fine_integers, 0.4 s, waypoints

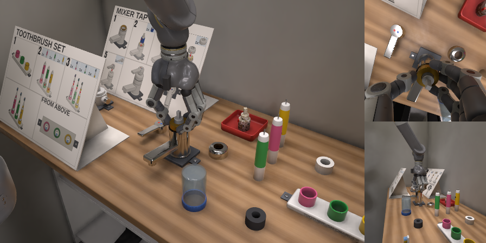R 573 -175 115, 0 -1 -100, 9 -100 1, 42, tips 0 -28 175, 30 17 174, 0 37 179, -30 18 175. Base. Camera -111 -482 616, 76 33 -56, 38 -93 -2
57263,-17513,11452,31330,1350,31,4180,0,-2845,17454,3034,1671,17439,0,3666,17852,-3034,1807,17459,0,0,0

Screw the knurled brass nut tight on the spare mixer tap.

57668,-17675,11479,29120,-11747,39,2718,0,-245,16454,3034,1395,17405,0,566,16952,-3034,1235,17285,28,-1,-1
